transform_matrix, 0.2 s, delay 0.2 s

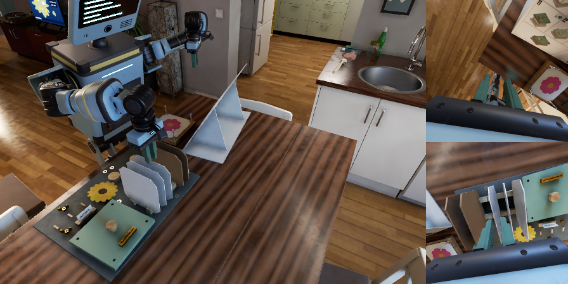R 602 -278 188, 1 0 -100, 10 -99 0, 16. L 290 334 217, 1 -1 -100, 44 -90 1, 29. Base. Camera 1154 -691 780, -46 63 -63, 81 59 0
right matrix: 0.995 0.105 0.005 0.602 0.105 -0.995 0.000 -0.278 0.005 0.001 -1.000 0.188; gripper: 0.016
left matrix: 0.897 0.443 0.012 0.290 0.443 -0.897 -0.008 0.334 0.008 0.013 -1.000 0.217; gripper: 0.029
base: 0.000 0.000 0.000

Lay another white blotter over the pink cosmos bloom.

right matrix: 0.995 0.103 0.005 0.593 0.103 -0.995 0.001 -0.275 0.005 0.000 -1.000 0.164
left matrix: 0.896 0.443 0.012 0.290 0.443 -0.896 -0.008 0.334 0.008 0.012 -1.000 0.217
